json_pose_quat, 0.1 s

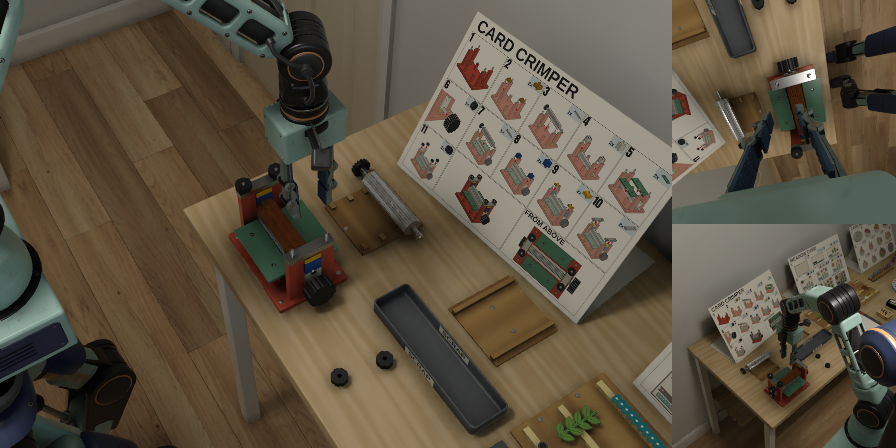R 475 -87 166, 1 0 -100, -100 4 -1, 41. Base. Camera 63 -766 1104, 35 51 -78, 83 -56 1
{"arm": {"position": [0.475, -0.087, 0.166], "rotation": [0.006, -0.691, 0.722, -0.004], "gripper": 0.041}, "base": [0.000, 0.000, 0.000]}

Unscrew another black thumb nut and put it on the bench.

{"arm": {"position": [0.477, -0.031, 0.166], "rotation": [0.009, -0.527, 0.850, 0.000]}}
